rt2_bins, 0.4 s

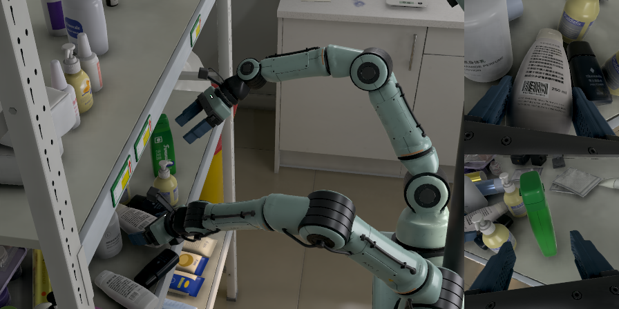R 590 -227 131, 72 40 -56, 47 -88 -2, 75. L 623 45 27, 70 -39 -60, -49 -87 0, 78. Camera 201 1121 1112, 15 -78 -61, -98 -18 -2

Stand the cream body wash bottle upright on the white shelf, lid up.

0 110 136 136 166 160 139 52 110 127 169 119 121 124 63
